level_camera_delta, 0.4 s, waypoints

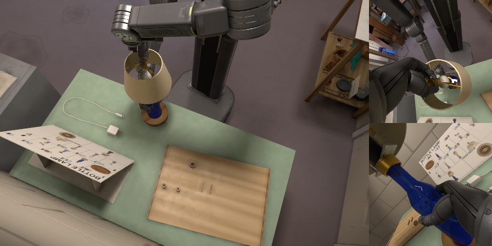R -108 996 503, 68 3 -73, -73 0 -68, 47, tips 13 7 104, 18 66 105, 3 66 105, -10 68 102, -23 71 92. L -119 702 514, -1 95 -32, -1 -32 -95, 15, tips 14 -24 104, 21 -51 106, 5 -54 105, -9 -36 47, -18 -35 42. Base. Camera 1126, 2 92 39, 100 -2 0

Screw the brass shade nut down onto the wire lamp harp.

R500500500500500500485t499517499i499492499m500496500r500497500l500498500 L500500501500511500485t501482495i497512496m499510496r500499500l500500500 B500500500
